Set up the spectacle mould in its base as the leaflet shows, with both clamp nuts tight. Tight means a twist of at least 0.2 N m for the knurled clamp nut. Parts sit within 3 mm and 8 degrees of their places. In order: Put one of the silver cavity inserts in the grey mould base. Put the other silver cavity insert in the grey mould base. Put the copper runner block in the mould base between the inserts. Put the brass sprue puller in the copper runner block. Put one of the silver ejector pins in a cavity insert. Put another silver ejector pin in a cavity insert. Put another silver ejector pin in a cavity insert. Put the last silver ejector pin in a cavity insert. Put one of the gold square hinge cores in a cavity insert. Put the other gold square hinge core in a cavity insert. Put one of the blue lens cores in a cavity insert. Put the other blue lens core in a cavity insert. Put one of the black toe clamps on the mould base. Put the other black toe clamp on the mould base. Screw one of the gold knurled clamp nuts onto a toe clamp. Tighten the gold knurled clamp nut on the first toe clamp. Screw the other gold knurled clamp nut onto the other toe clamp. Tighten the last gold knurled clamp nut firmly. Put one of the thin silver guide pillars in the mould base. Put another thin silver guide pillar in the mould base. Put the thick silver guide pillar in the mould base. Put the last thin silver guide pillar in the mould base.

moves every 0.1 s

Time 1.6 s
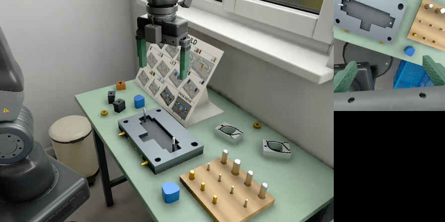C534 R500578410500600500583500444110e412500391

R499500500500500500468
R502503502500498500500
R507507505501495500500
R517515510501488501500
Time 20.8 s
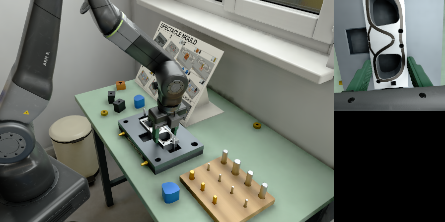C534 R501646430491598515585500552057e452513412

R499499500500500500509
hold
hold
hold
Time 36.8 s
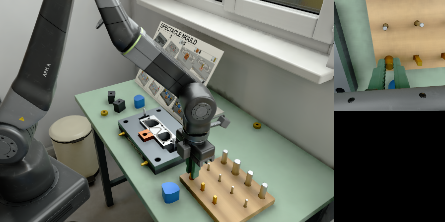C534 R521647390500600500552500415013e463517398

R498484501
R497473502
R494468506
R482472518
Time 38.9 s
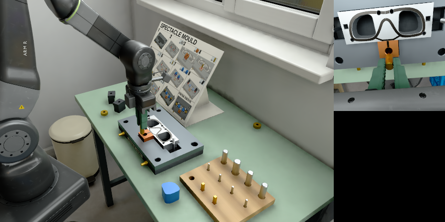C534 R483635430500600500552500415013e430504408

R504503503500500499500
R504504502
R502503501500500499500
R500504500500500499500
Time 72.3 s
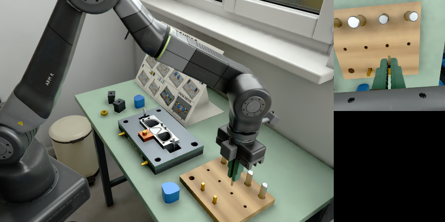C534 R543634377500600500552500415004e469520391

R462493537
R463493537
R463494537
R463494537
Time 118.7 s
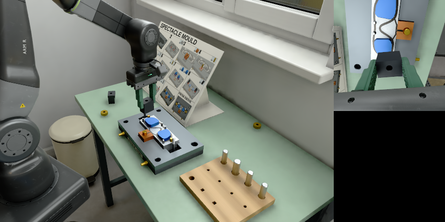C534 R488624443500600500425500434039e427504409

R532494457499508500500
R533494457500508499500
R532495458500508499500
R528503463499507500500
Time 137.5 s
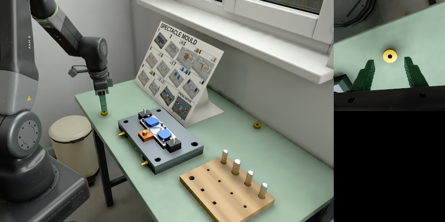C534 R442647477500600500471500596049e415510434

R498510500
R499516500
R499520500
R500516499
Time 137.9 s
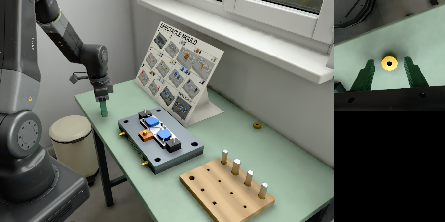C534 R442653477500600500471500596049e416513440

R500509499
R500503499
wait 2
R500499500500500500460
R500499500500500500460
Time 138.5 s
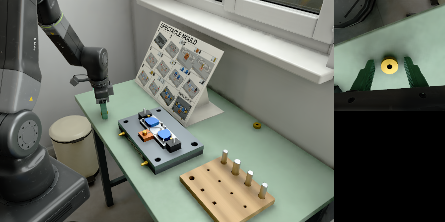C534 R442656477500600500471500596049e417515442

R500499499500500500460
hold
R500500499500500500467
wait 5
R500492500
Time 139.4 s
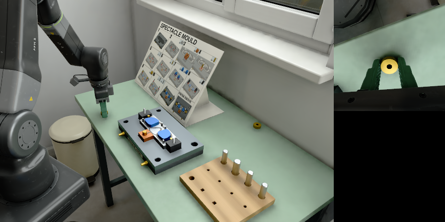C534 R442656477500600500471500596028e417515442

R501483499
R510472494
R521466489
R533468484
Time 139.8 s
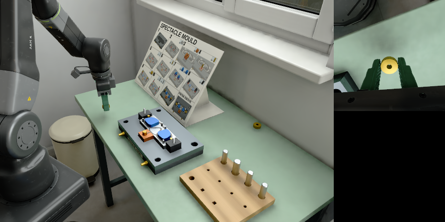C534 R446645475500600500471500596028e417510432

R541474481
R545477480
R545478479
R545478479
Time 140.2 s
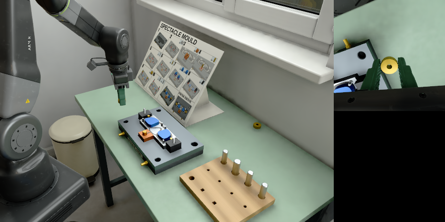C534 R464635467500600500471500596028e422506422

R545480479
R541489481
R533500485
R519510491
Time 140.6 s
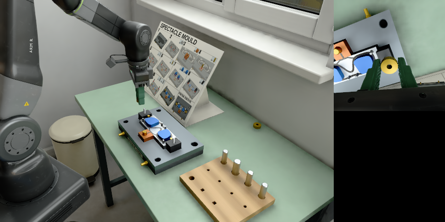C534 R480630460500600500471500596028e429507419

R507515497
R500511499
hold
hold
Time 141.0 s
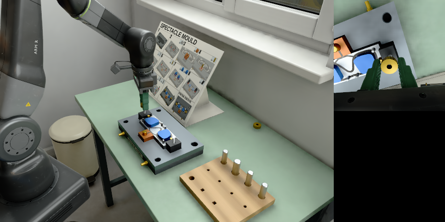C534 R483634458500600500471500596028e431508421

hold
R499502500
R499504501
R499504501
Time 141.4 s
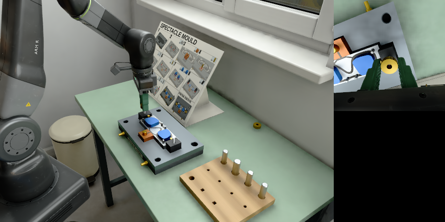C534 R483635458500600500471500596028e432508422

R499502500
R499502499
R499503499
hold
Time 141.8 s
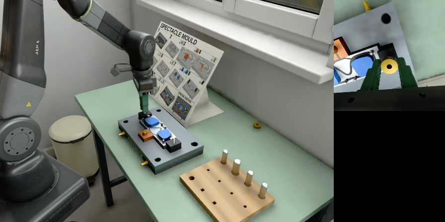C534 R483637458500600500471500596028e432509423

hold
hold
R500503500
R500506500
R500506500
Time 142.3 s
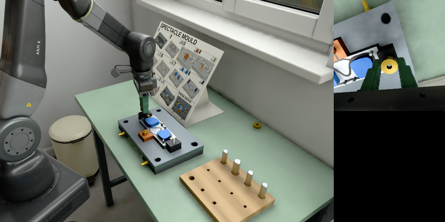C534 R483638459500600500471500596028e433510424

R499504499500502500500
R499501499501513500500
R499501499500528500500
R499501499500543500500
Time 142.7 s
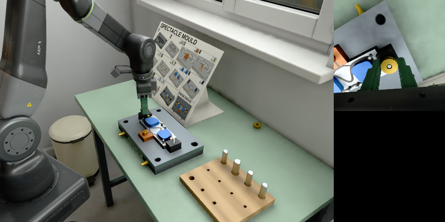C534 R483639459500600500484500599028e434510424

R499501499501554500500
R499501499501559500500
R499501499500560501500
R499501499500560501500
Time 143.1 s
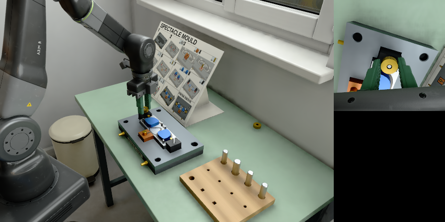C534 R483639459500600500567500574028e434510424

R499501499500560500500
R499501499500560500500
R499501499500560500500
R499501499500561500500
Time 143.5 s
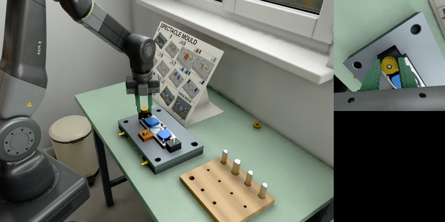C534 R483639459500600500600500496028e434510424

R499501499500561500500
R499501499500560500500
R499501499500560500500
R499501499500560500500
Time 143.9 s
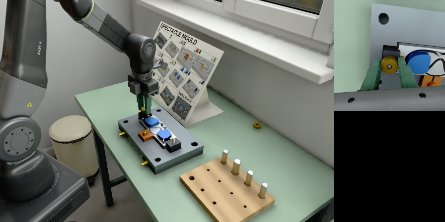C534 R483639459500600500569500427028e434510425

R499501499500560500500
R499501499500560500500
R499501499500561500500
R499501500500561500500
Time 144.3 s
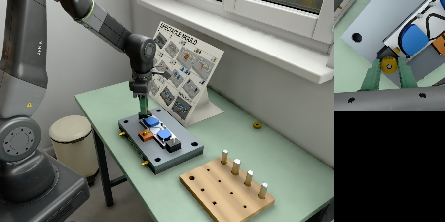C534 R483639459500600500476500403028e434510425

R499501500500560500500
R499501500500560499500
R499501500500560500500
R499501500500560500500
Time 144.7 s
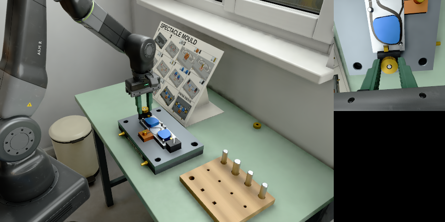C534 R483640459500600499410500456028e434510425

R499501500500559500500
R499501500500549500500
R499501500500537500500
R499501500500521500500
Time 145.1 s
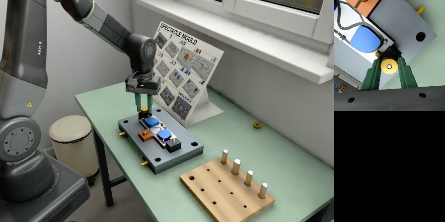C534 R483640459500600499403500526028e434510425

hold
hold
hold
R499501500500501500515
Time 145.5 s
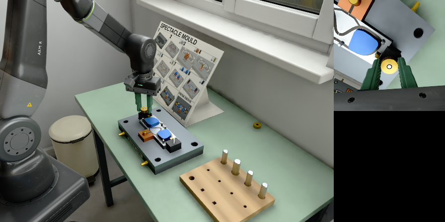C534 R483640459500600499405500532028e434510425

R499501500500501500508
hold
hold
hold
R500499499
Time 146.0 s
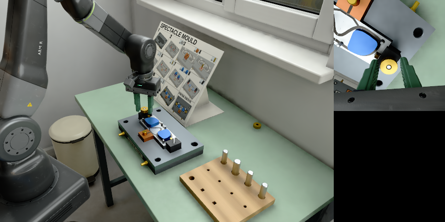C534 R483640459499600499406500533036e434510425

R500499499501493500500
R500499499501480500500
R499499499500466499500
R499499499500454499500
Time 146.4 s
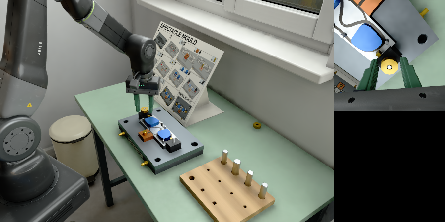C534 R483640458500600500400500506036e434510425

R499499499500446500500
R500499499500443500500
R500499500500443500500
R499499500500443500500
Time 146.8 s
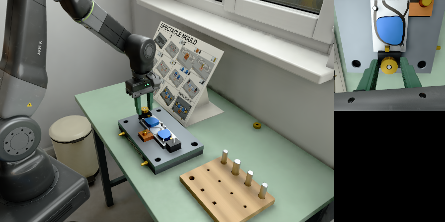C534 R483640458500600500427500431036e434510424

R499500499499443500500
R499500499500443500500
R499500499500444500500
R500499499500444500500
